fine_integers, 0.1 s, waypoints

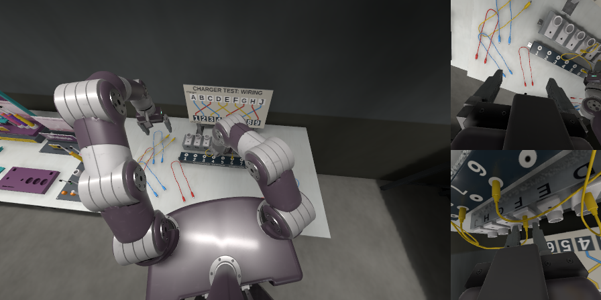R 531 -133 119, 53 -45 -71, 63 78 -2, 28. L 520 232 334, 0 0 -100, 0 -100 0, 94. Base. Camera 13 -10 905, 52 -8 -85, -15 -99 0
53069,-13280,11876,7918,22578,-3510,2813,52024,23153,33425,31409,-1,-53,9400,0,0,0

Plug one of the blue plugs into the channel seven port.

51511,-13208,13901,8094,22495,-3397,2813,51945,23141,33450,31414,0,-16,9400,68,-1,-1
